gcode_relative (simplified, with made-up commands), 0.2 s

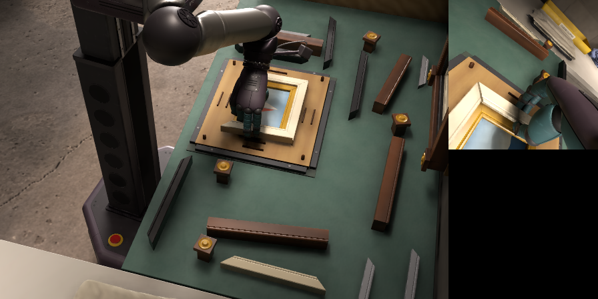R 341 -114 44, 0 -4 -100, 13 -99 4, 19, tips 14 29 124, 24 63 125, 6 63 126, -10 43 55, -22 42 51. Base. Camera 630 -1013 1043, -25 61 -75, 93 38 0

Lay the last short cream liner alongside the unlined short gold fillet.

G91 G1 X-0.1 Y0.1 Z-1.0 A0.0 B0.0 C0.0 S4.3
M100 (thumb) -1.2 -15.9 5.9
M100 (index) 1.4 7.2 2.1
M100 (middle) 0.4 7.7 3.3
